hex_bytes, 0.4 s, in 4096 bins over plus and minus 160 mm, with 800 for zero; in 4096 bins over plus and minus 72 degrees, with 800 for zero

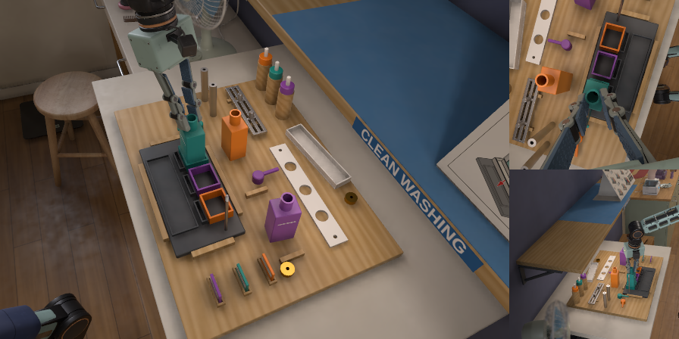R -91 514 539, 21 97 -15, -57 0 -82, 23. Base. Camera 671, 6 78 62, 100 -8 0

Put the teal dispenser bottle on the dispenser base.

7E7808843800800800E3D800800800
